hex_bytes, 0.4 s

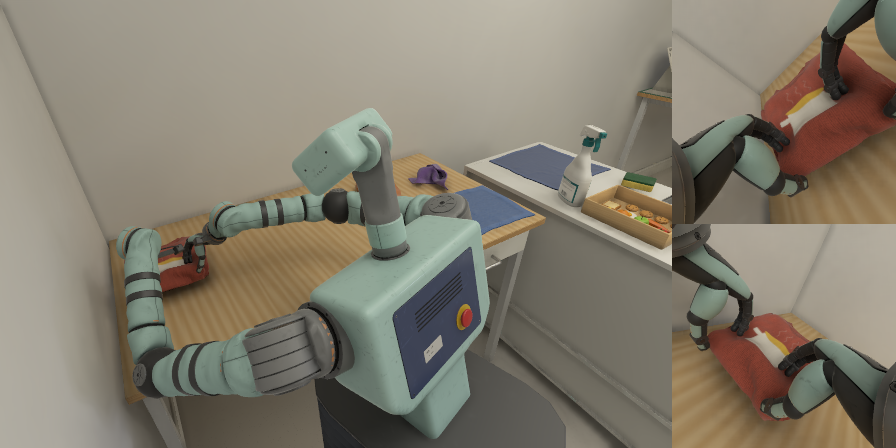R -423 675 849, -29 93 -24, -74 -5 68, 44, tips 13 11 104, 18 67 105, 4 68 105. L -511 676 786, 0 100 0, 66 0 -76, 45, tips 13 -10 104, 18 -68 106, 3 -69 105. Base. Camera 1523, -2 55 84, 100 4 0

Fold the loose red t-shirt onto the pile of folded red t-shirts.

7FB7F582F80080080075B8008008008008008008008008007F67FB82C8008008006FB8008008007F47F5800800800800800800800
